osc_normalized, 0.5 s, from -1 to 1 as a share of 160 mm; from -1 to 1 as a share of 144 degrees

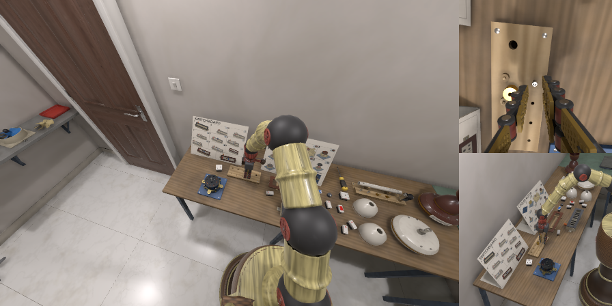R 621 115 63, -1 0 -100, -100 8 1, 21. Base. Camera 57 199 958, 64 4 -77, 7 -100 0

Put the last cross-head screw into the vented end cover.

[0.007, -0.001, -0.096, 0.000, 0.000, -0.003, 0.69, 0.000, 0.000, 0.000]
